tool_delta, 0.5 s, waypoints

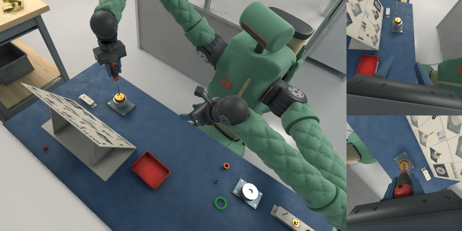R -191 644 645, 2 100 -2, -82 0 -57, 33. L 113 630 449, -45 75 49, 73 0 68, 58. Base. Camera 900, 7 82 56, 100 -8 0

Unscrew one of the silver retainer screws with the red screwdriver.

R491504516500496501467 L500500500 B500500500
